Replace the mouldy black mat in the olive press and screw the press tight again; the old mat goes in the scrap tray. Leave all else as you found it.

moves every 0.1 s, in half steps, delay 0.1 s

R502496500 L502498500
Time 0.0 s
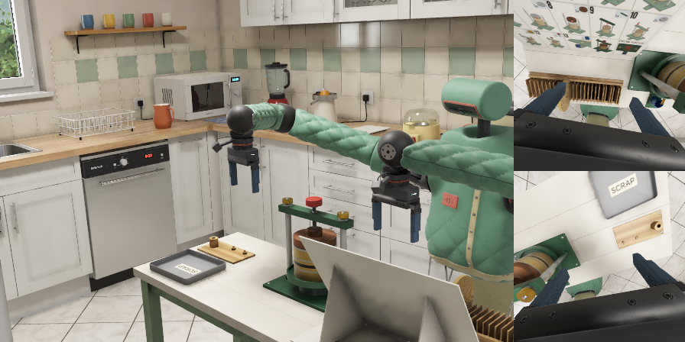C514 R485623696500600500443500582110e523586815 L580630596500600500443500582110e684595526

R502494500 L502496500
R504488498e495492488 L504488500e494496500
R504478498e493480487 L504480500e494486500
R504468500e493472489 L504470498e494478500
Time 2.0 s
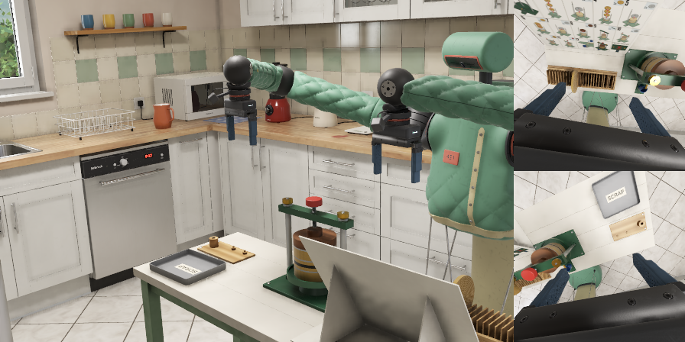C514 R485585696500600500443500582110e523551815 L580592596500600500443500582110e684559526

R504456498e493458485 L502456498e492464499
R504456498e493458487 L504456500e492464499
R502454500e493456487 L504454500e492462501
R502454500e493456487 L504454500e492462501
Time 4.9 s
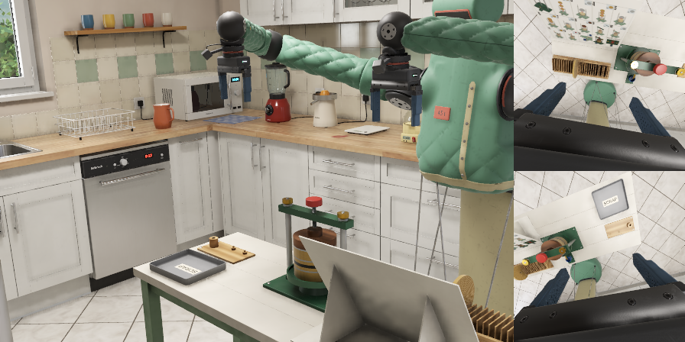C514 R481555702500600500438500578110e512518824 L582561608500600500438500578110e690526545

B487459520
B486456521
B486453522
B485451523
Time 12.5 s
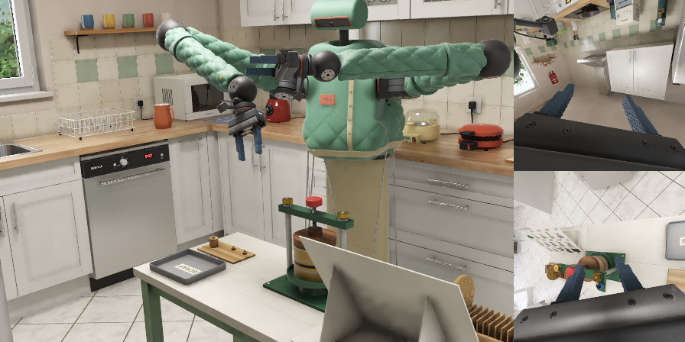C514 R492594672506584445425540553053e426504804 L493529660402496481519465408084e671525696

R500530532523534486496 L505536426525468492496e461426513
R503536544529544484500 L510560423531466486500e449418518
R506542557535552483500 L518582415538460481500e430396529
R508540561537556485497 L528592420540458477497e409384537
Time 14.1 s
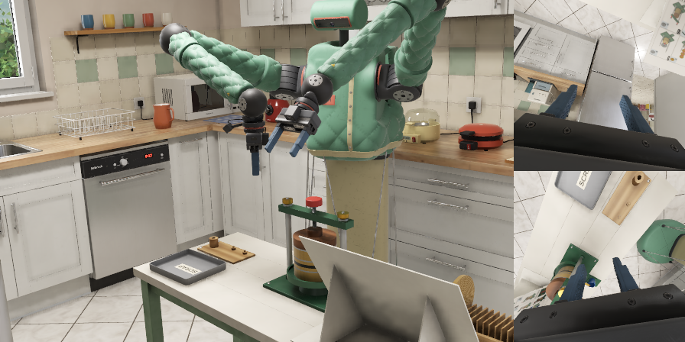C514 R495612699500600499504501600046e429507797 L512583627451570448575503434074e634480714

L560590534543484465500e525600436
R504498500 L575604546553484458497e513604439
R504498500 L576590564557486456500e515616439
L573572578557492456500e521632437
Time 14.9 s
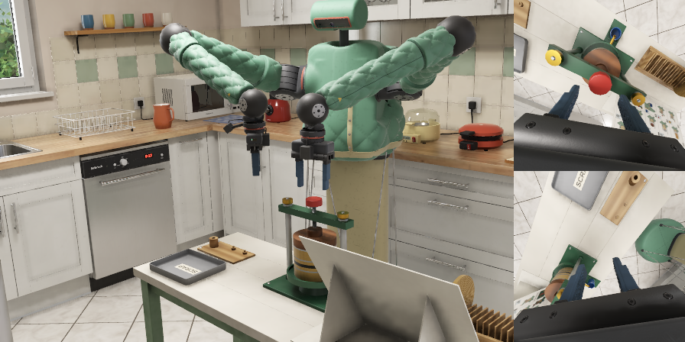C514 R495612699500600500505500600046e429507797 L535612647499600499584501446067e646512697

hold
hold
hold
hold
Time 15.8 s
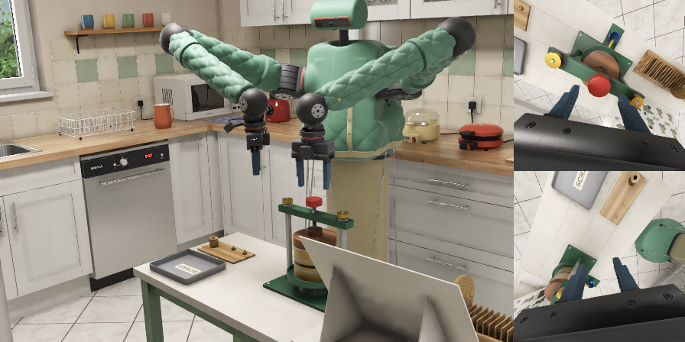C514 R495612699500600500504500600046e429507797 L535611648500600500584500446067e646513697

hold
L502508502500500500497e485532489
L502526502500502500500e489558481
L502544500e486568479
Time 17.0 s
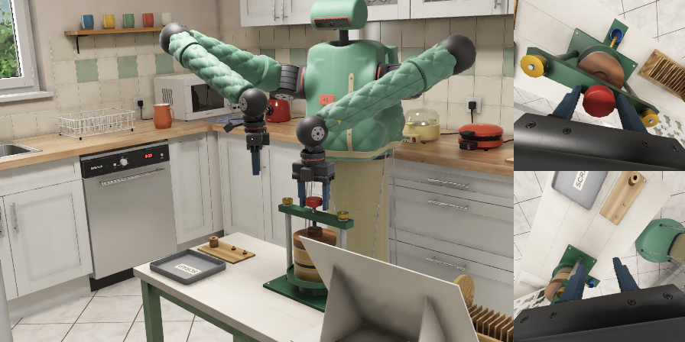C514 R495612699500600500504500600046e429507797 L535626647500600500584500446051e646525693

hold
hold
L502496502500494500500
L502496502500456500500e478504498
L502496502498412500500e474492502
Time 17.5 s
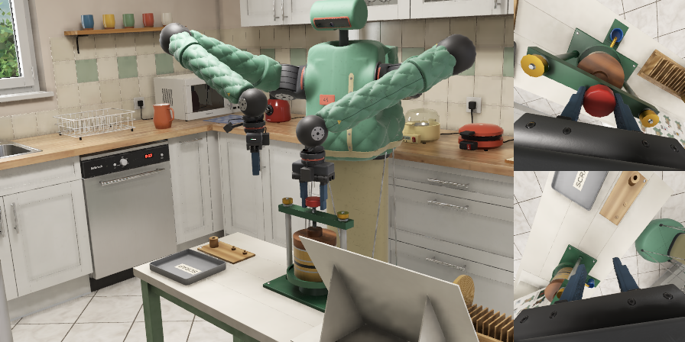C514 R495612699500600500505500600046e429507797 L535626647500600500585500447046e646526693

L502496502498394500500e470492502
L502496502500390500500e468494502
L502496502500392500500e466490503
L502496502500394500500e466488503
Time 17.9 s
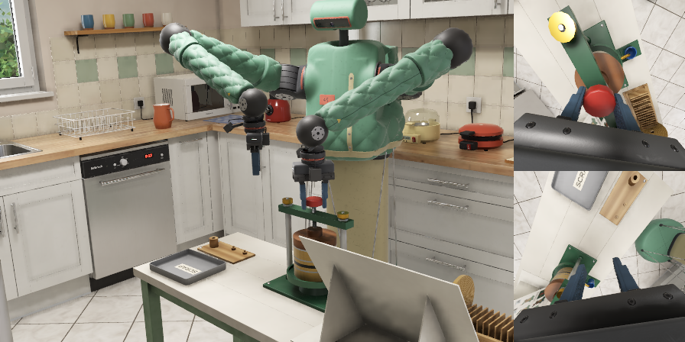C514 R495612699500600500504500600046e429507797 L535626647500600500598500518046e643520694

L502496502500394500500e464488503
L502496502500392500500
L502496502500390500500e462490505
L502496502500392498500e455484509
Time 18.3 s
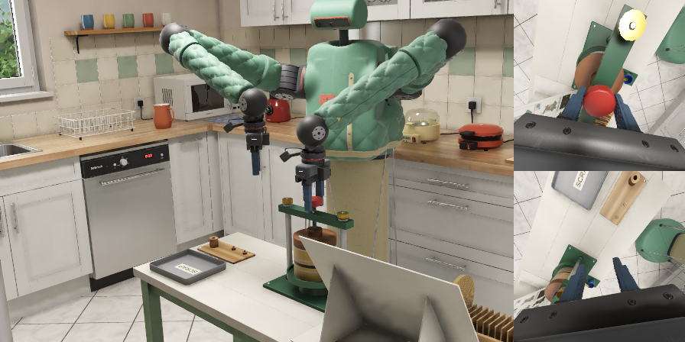C514 R495612699500600500504500600046e429507796 L535626647499600500554500584046e639514696

L502496502500394498500e455486509
L502496502500392500500e455486509
L502496502500392500500
L502496502500402500500e455490509
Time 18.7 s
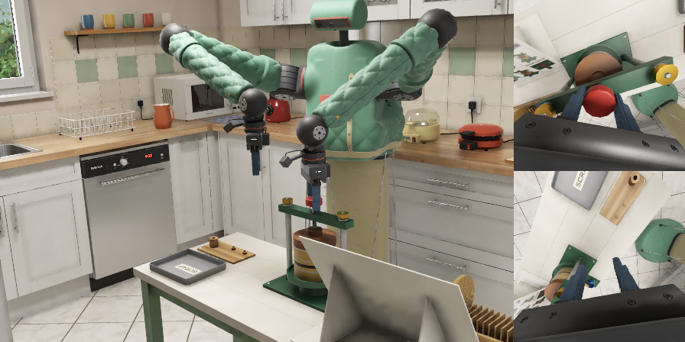C514 R495612699500600500504500600046e429507797 L535626647499600500465500594046e632504700

L502496502500438500500
L502496502500478498500
hold
hold
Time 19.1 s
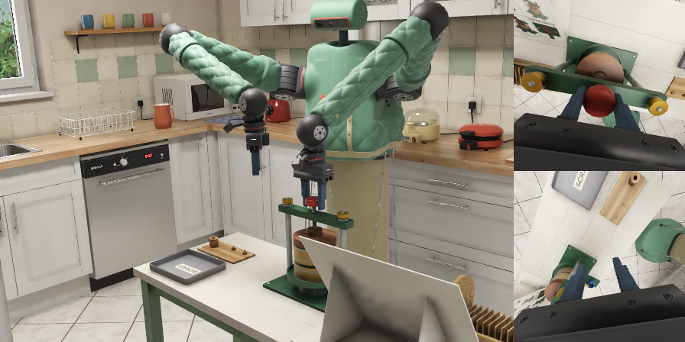C514 R495612699500600500504500600046e429507797 L535626647500600500433500574046e629501702

L502496502498504500515e493528487
L502496502500506500500e501536484
L502494502500506500500e503538482
L504490500498510500500e507540482
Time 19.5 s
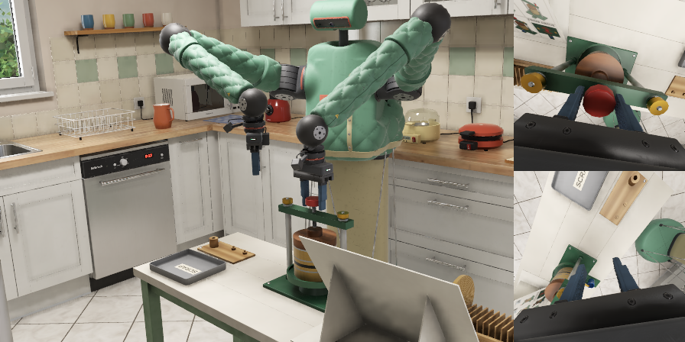C514 R495612699500600500504500600046e429507797 L535626647500600500435500576061e631504701

L502482502498530500500e528558474
L502474504500552500500e549584465
L504462500500576500500e551592466
L506458496500596500500e532566478
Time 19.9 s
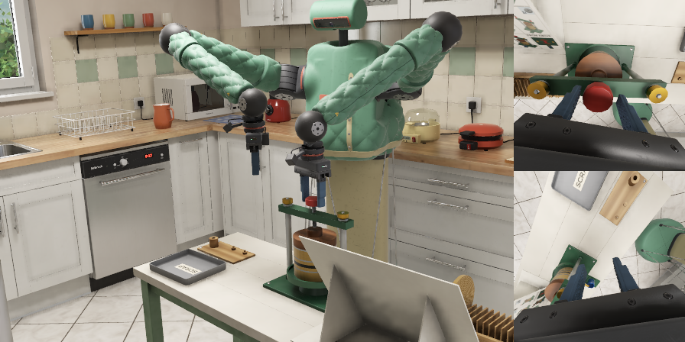C514 R495612699500600500505500600046e429507797 L534622648500600500453500589061e639511697

L511462491500604500500e515542487
L515472487500604500495
L522486480500606500500e526588478
R502498498500502500500 L528496470500608500492e540634473
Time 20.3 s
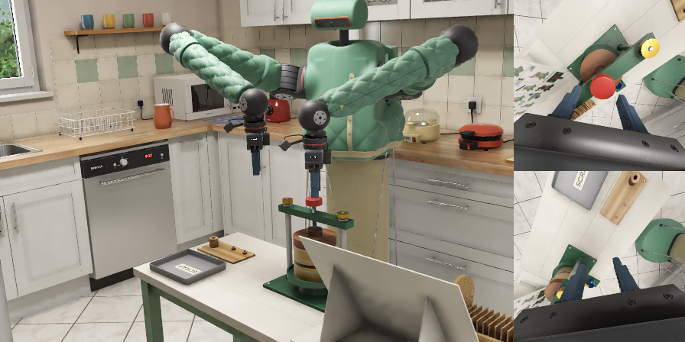C514 R495612699500600500504500600046e429507797 L537614645500600499537501593060e652525693

R516500479500510500500 L535504466500602500500e532632478
R531502460500518500500 L535504466500598500496e515584489
R547506439500528500500 L532502468500598500500e500544494
R556508424500538500500 L530498472500596500497e494526496
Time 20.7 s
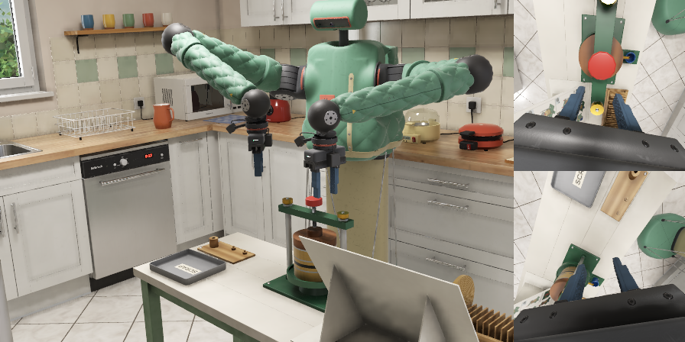C514 R499613693500600500515500599046e436507788 L544615637500600500591500541049e660542691

R562508414498542500500 L528498472500596500500e494522498
R563508412498542500500 L528500472498594500500e488522495
R556506422498538500500 L524498474498588500500e492522497
R542504443498528500500 L519498481500568500500e488518497
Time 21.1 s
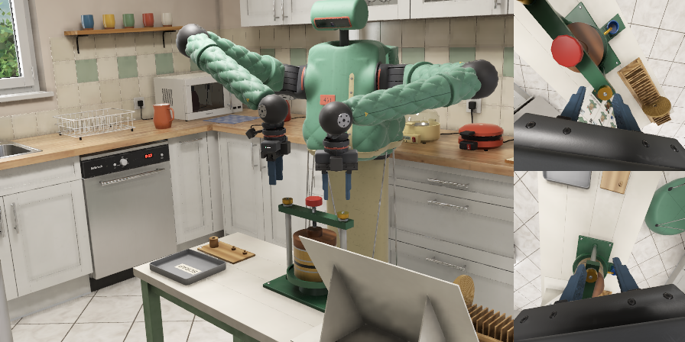C514 R513615673500600500545500590046e452510772 L551616630500600500595500470046e663545691

R522502468498516500500 L511498491500542500500
R507498490498508500500
L496494504498504500500
hold
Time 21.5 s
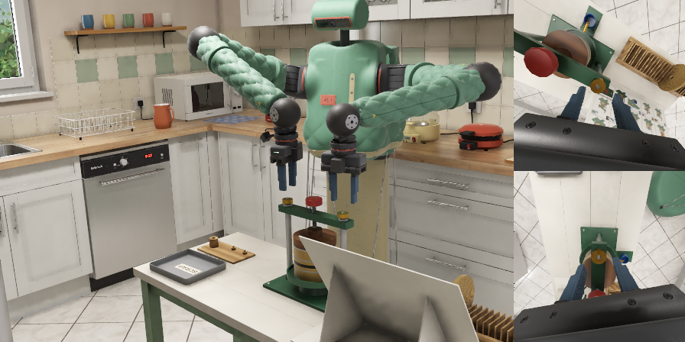C514 R518616667500600500554500584046e456511768 L553616627500600500584500446046e663545691

L500496504
hold
hold
L498498504
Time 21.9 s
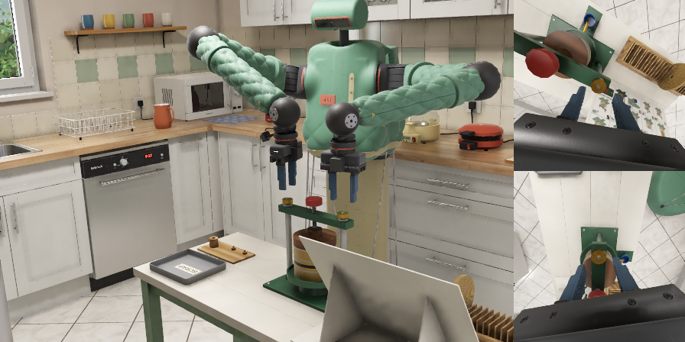C514 R518616667500600500554500584046e457511768 L553616628500600500584500445046e664545691

hold
hold
hold
hold
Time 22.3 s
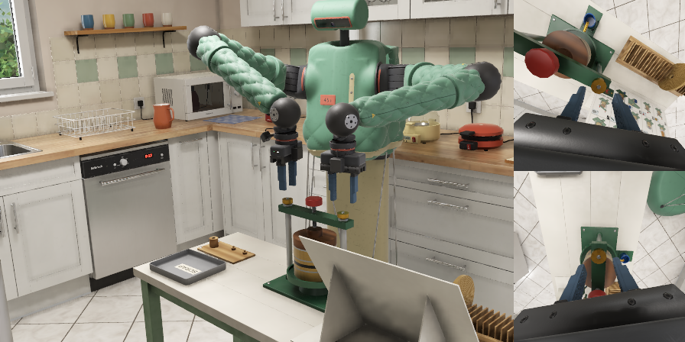C514 R518616667500600500554500584046e456511768 L553616628500600500584500445046e663545691

R498506502 L500504504500498500497
R496518502502500500497 L500516504
R496528502 L498526502
R498532502 L498528502
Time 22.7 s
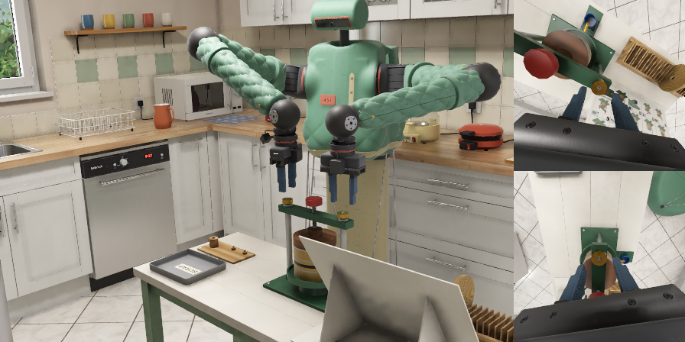C514 R517619667500600501554500584043e456513767 L553619628500600500584500446043e663547691

R500532504 L498530504
R500528504e511530481 L500528504
R500520504498502500500 L500518504
R500512504498502500476 L500510504500500500475
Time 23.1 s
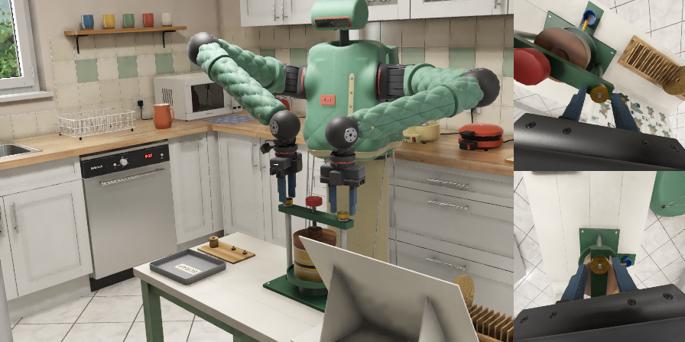C514 R517626667500600501554500584043e457516766 L553626628500600500584500446043e663550691

L500504504
R498500504
hold
hold
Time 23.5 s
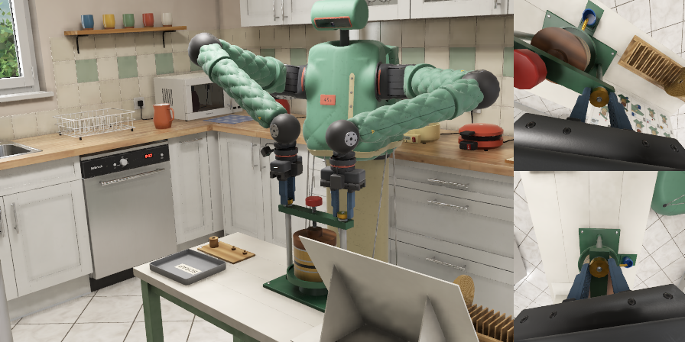C514 R517627667500600500555500583030e457516765 L553627628500600500584500446030e663551691

hold
R498500504500492500500 L498498502500492498500
R500500504500452500500e483564491 L498498502500454498500e476504494
R498500504500410500500 L498498502500414500500
R498500504500392498500 L498498502500396500500e476502496
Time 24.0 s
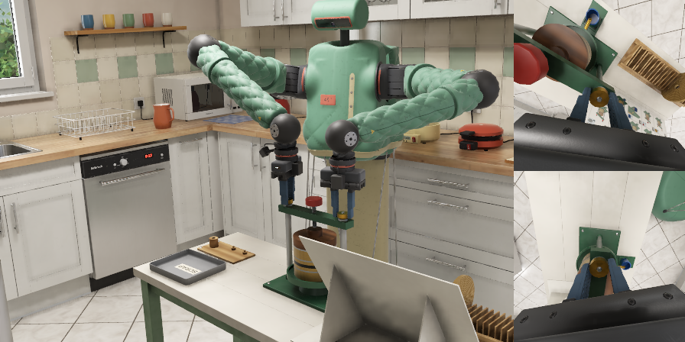C514 R517627667499600500541500591030e455520766 L553627628500600500591500459030e662551691

R498500502500386498500 L500498502500392500500
R498500502500388500500e495548490 L500498502500394500500e476504496
R498500502500390500500 L500498502500394498500
R498500502500392500500e501540488 L500498502500396498500
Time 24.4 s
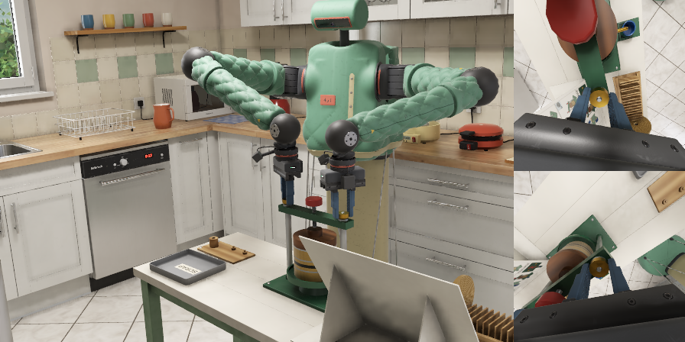C514 R517627667500600500452500587030e449530767 L553627628500600500589500546030e662549691

R498500502500392500500 L500498502500398498500
R498500502500392500500e503538488 L500498502500398498500e478502498
R498500502500392500500 L500498502500398498500
R498500502500392500500e505536488 L500498502500398498500e476502496
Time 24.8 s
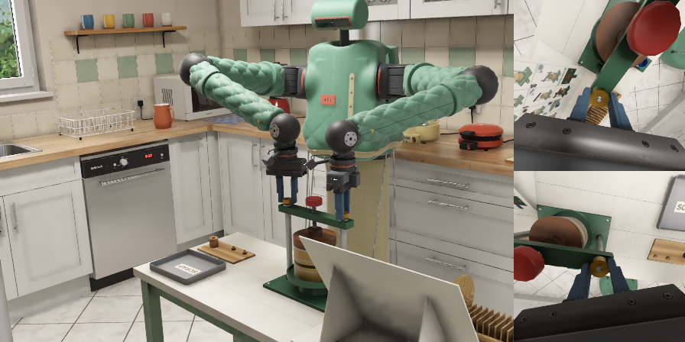C514 R517627667500600500403500524030e447535767 L552627628500600500531500595030e661547691

R498500502500394500500 L500498504500398498500
R498500502500392500500e507532488 L502498504500396498500e476502496
R498500502500392500500 L500498504500398500500
R500500502500392500500e507532488 L502498504500398500500e476502496
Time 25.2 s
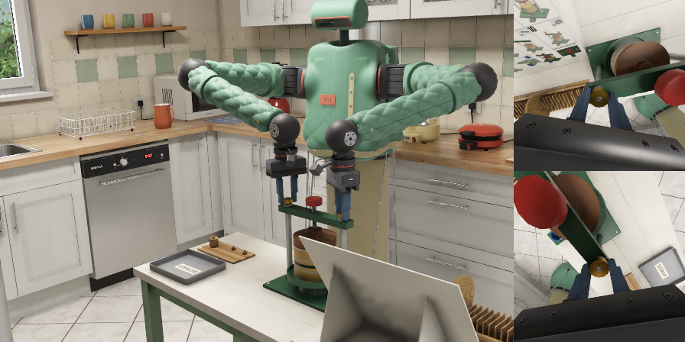C514 R517627667500600500416500446030e446538767 L552627628500600500455500589030e661545691

R500500502500394500500 L500498504500398500500
R500500502500392500500e507530488 L500498504500398500500e472504496
R500500502500392500500 L500498504500400500500
R500500502500392500500e507528490 L500498506500398500500e474502496
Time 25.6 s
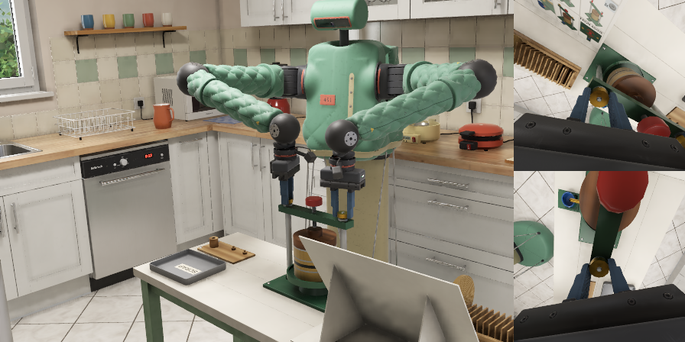C514 R517627667500600500480500402030e445542767 L553627628500600500405500532030e660543691

R500500502500392500500 L500498506500396500500
R500500502500392500500e509526491 L500498506500398500500e474502496
R500500502500392500500 L500498506500398500500
R500500502500392500500e509526491 L500498506500398500500e474502496
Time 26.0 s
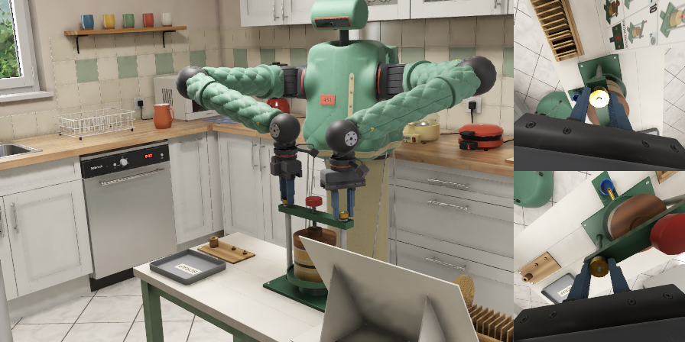C514 R517627667500600500558500418030e444544768 L553627628500600500410500456030e660540691

R500500504500390500500 L498498506500396500500
R500500504500394500500e509524489 L498498504500400500500e470502496
R500500504500396500500 L498498504500402500500
R500500504500430500500e511518489 L498498504500434500500
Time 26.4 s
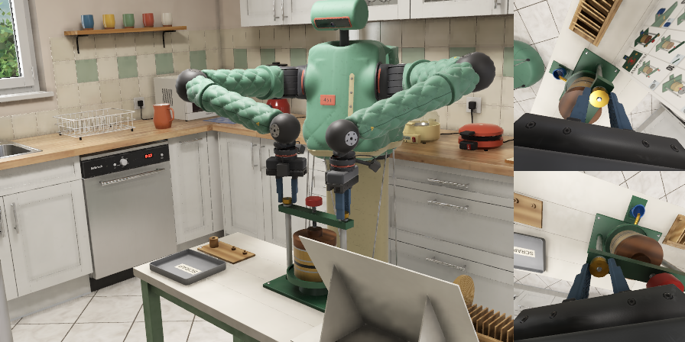C514 R517627667500600500597500477030e444546768 L553627628500600500459500409030e659538692

R500500504500470500500 L498498504500474500500
hold
L498498504500500500500
hold
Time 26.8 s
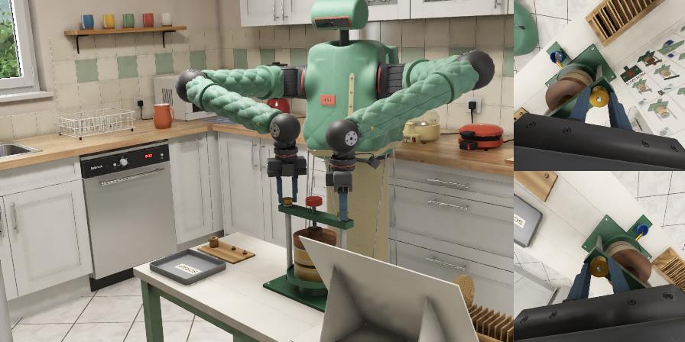C514 R517627667500600500600500508030e444546768 L553627628500600500487500401030e659537692

R498498504 L500496504
hold
hold
hold
R500496504 L500496504500500500500
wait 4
R498498504500502500510 L498496504500502500510
R498500504500512500509 L498498504500512500509
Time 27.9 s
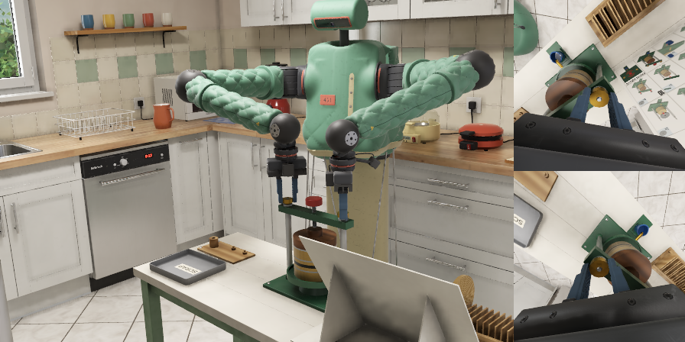C514 R517627667500600500600500508030e443546768 L553627628500600500487500401030e659537692

R498500504500550500500 L498498504500550500500e485550491
R500498504500588500500e515504487 L498498504500586500500
R500498502500604500500 L500500502500602500500
R500496502500606500500e515504487 L498496502500606500500
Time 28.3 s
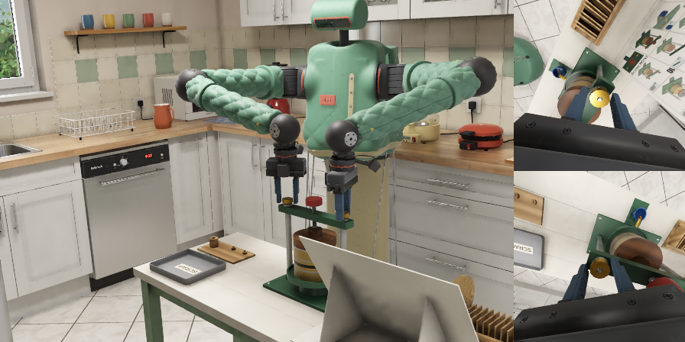C514 R517627667500600500588500453039e444545768 L553627628500600500436500423039e661543691

R498498504500604500500 L500496504500606498500
R500496502500608500500e515502487 L500494504500608500500e478524494
R500498504500606500500 L500496504500606500500
R500496504500604500500e515500487 L500498502500604500500e480522497
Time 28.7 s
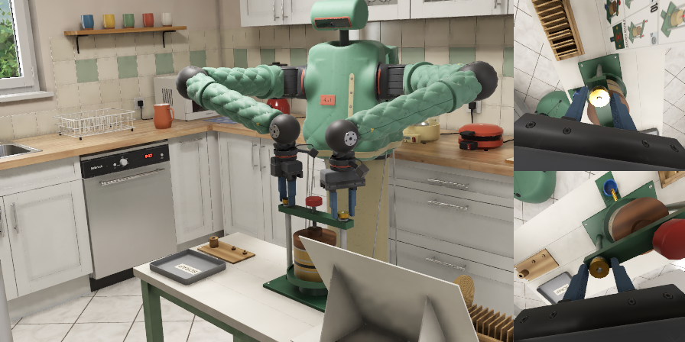C514 R517627667500600500537500407039e444544768 L553627628500600500401500483039e661545691

R500498504500606500500 L500498502500606500500
R500496502500606500500e515500487 L498494502500606500500e476520496
R500496502500604500500 L500498504500606500500
R498496502500604500500e515500487 L500496504500604500500e478520496
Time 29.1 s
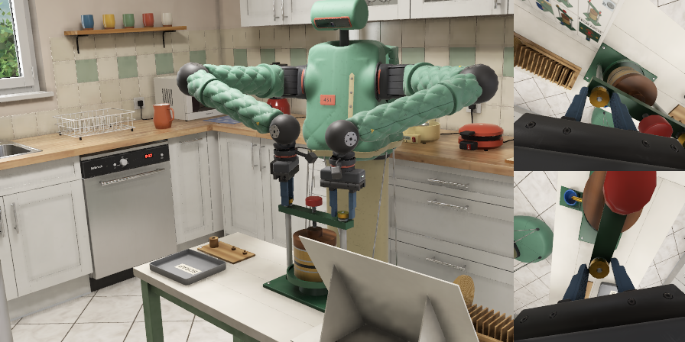C514 R517627667500600500450500413039e445540767 L553627628500600500426500567039e662548691

R498498504500608500500 L500496504500608500500
R500496504500606502500e517500487 L498496504500606500500e478518496
R500496504500608500500 L500498504500606500500
R500496502498606500500e517498487 L500496502500606500500e478518494
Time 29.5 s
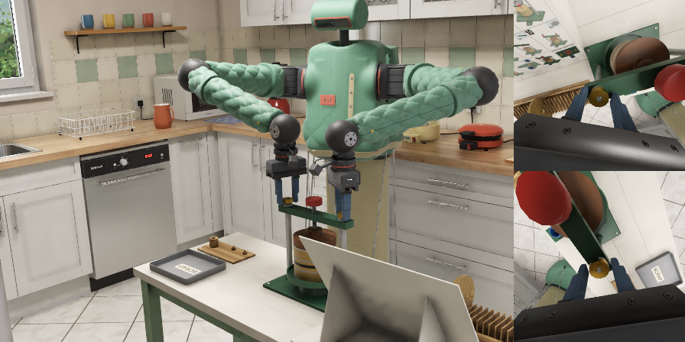C514 R517628667500600500405500468039e446537767 L553627628500600500489500599039e662549691

R498498502500606500500 L500498502500606500500
R500496504500604500500e519496485 L498496504500604500500e478516496
R498498504500606500500 L500496504500606500500
R500494502500604500500e519496487 L498494504498606500500e480516497
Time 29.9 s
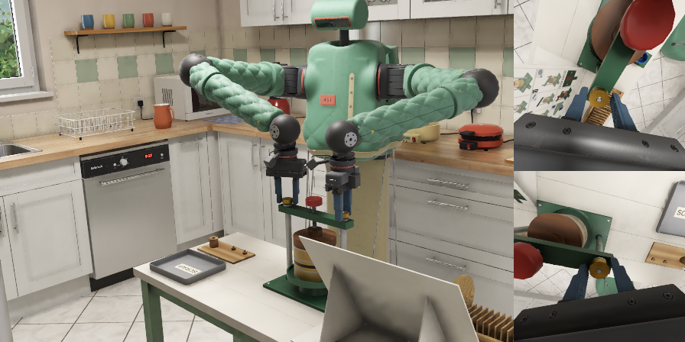C514 R517627667500600500412500547039e448533767 L553627628500600501564499577039e662550691

R500498504500606500500 L500496502500606500500
R500494502498606500500e521494486 L500496502500606500500e480516495
R498496504500606500500 L500498504500606500500
R500496504500604500480e521494486 L498496504500604500480e478516496
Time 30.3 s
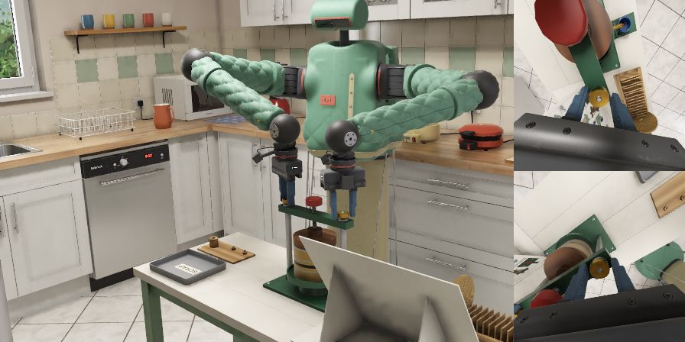C514 R517627667500600500474500596039e450529767 L553627628500600500600500505039e662552691

R498498504500566500500 L498496504500566500500
R500496502500520500500 L498496502500520500500
R498498502500466500500 L500498502500464500500
R498498502500420500500e501536490 L500498502500420500500e480506497
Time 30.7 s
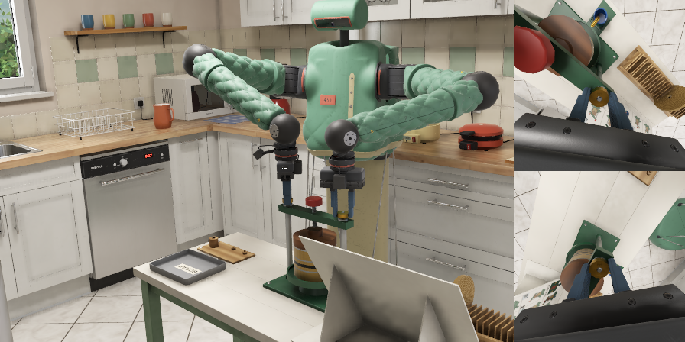C514 R517627667500600500508500600031e451525766 L553627628500600500596500471031e662552691

R498498502500398500500 L500498504500400500500
R498498502500392500500e499540490 L500498502498392500500e478506496
R498498502500394500500 L500498502498394500500
R498498502500392500500e499538492 L500498504500394500500e476506498
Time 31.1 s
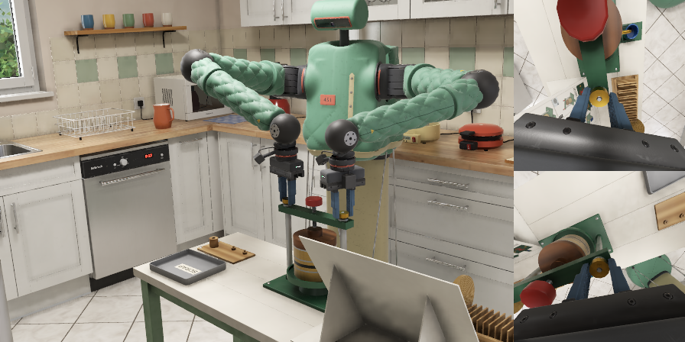C514 R517627667500600500438499578031e449530766 L553627628500600500589500545031e662551691

R500498502500392500500 L500498504500394500500
R500498502500394500500e501534492 L500498504500394500500e474504498
R500498502500392498500 L500498504500392500500
R498498502500392498500e503534490 L500498504500392500500e476506496
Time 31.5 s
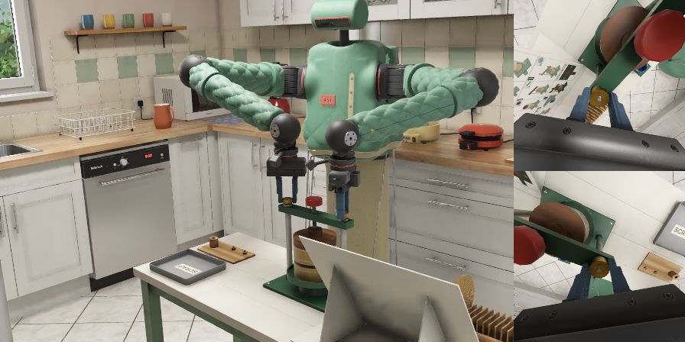C514 R517627667500600500400500499031e447536767 L553627628500600500519500598031e662549691

R498498502500392500500 L500498504500392498500
R498498502500394500500e505532490 L500498504500394498500e474506496
R498498502500396500500 L500498504500396500500
R498498502500394500500e505530490 L500498504500394500500e476504498
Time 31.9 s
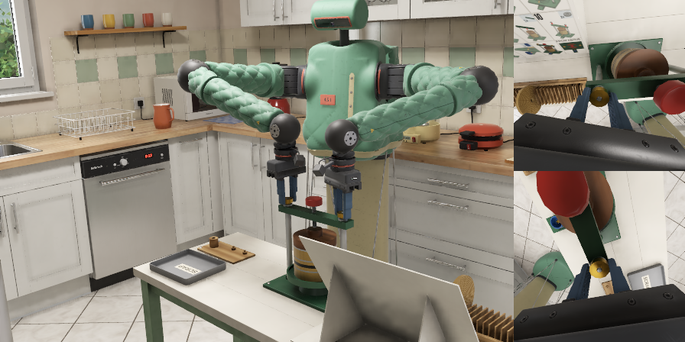C514 R517627667500600500433500426031e446539767 L553627628500600500441500581031e662548691

R500498502500394500500 L500498504500396500500
R498498502500392500500e505530490 L500498504500394500500e476504498
R498498502500396498500e507526490 L500498504500394500500
R498498502500394498500 L500498504500392498500
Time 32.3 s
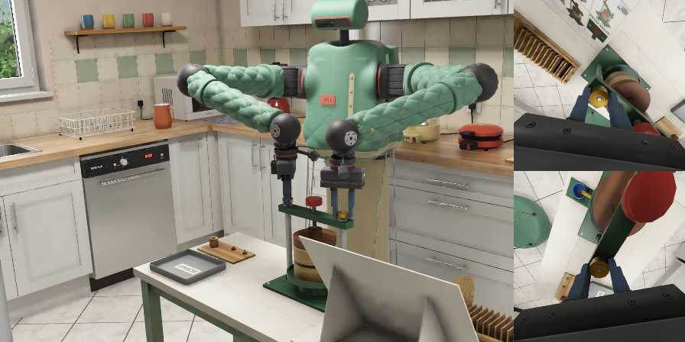C514 R517627667500600500507500400031e445542767 L553627628500600500401500513031e661546691

R498498502500392500500e507526490 L500498504500394498500e476506498
R498498502500394500500 L500498504500394500500
R500498502500396500500e509524491 L500498504500394500500e476504496
R500498502500394500500 L500498504500394500500
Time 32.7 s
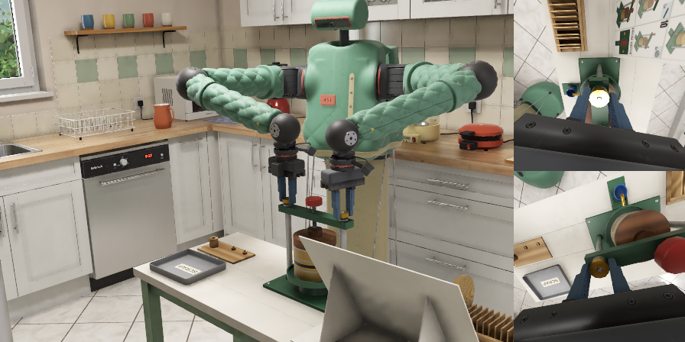C514 R517627667500600500578500437031e444545768 L553627628500600500423500436031e661544691

R498498502500394500500e509522491 L500498504500396500500e474502496
R498498502500396500500 L498498504500396500500
R498498502500424500500 L498498504500424498500
R498498502500466500500 L498498504500466498500
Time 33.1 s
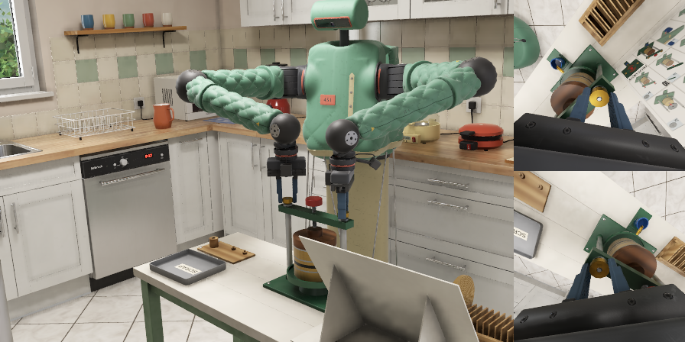C514 R517627667500600500600500500031e444547768 L553627628500600500479500402031e660542691

hold
L500498504500500500500
R500498502498500500510 L500498504500500500510
R500498502498502500508e511506491 L500498504500502500508
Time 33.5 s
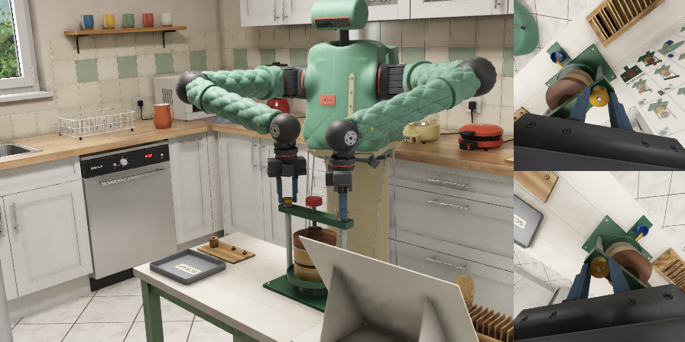C514 R517627667500600500600500508031e444548768 L553627628500600500488500401031e660542691

R498498504500504500500 L498498504500506500500
R500496504500532500500 L498494504500532500500e478512496
R500496504500574500500 L500494504500574500500
R500496504500600500500e513506489 L500494504500600500500e478522494
